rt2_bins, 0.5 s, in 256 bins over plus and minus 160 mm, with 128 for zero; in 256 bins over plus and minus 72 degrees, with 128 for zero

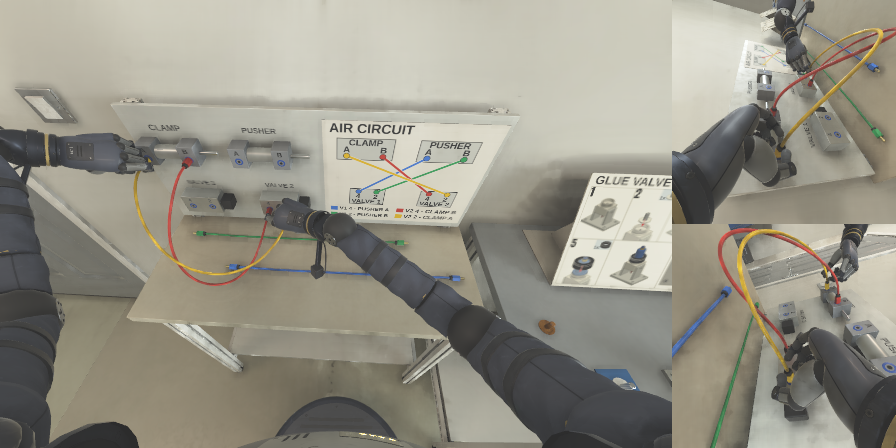R 590 146 101, 65 23 -72, 4 94 34, 11, tips 17 28 106, 17 65 107, 6 43 74, -10 41 64, -21 39 56. L 603 458 263, 64 -13 -76, 4 99 -14, 11, tips 17 -28 106, 18 -65 108, 6 -44 73, -10 -41 63, -22 -40 58. Base. Camera 127 2 651, 64 1 -77, 2 -100 0

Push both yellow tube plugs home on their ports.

0 128 127 128 128 128 128 245 128 132 128 128 124 128 128 128 128 128 128 129 128 128 129 129 127 128 128 128 128 244 128 124 128 128 131 128 128 128 128 128 129 131 129 129 129 128 128 128
